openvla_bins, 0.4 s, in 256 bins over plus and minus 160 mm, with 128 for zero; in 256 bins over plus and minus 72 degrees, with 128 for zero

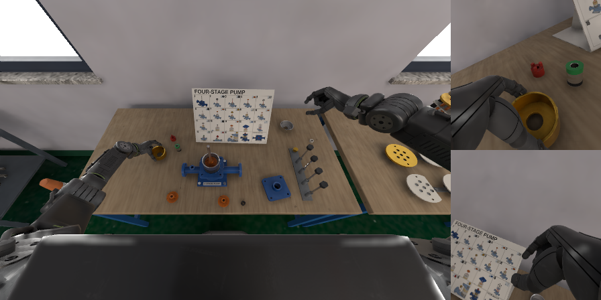R 279 -145 504, -50 19 84, 0 -98 22, 16, tips 13 20 104, 13 59 105, 5 37 62, -8 34 55, -18 33 50. L -378 11 834, 34 51 79, 0 84 -54, 81, tips 13 11 103, 20 -89 104, 6 -90 105, -9 -34 56, -18 -33 50. Base. Head 0 57. Camera 1538, 0 -54 -84

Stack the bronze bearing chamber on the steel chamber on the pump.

128 128 128 128 128 128 50 128 128 128 128 128 128 128 128 128 128 128 128 128 128 128 128 128 128 128 128 128 192 128 121 129 128 134 129 128 134 128 128 128 128 128 128 128 128 128 128 128 128
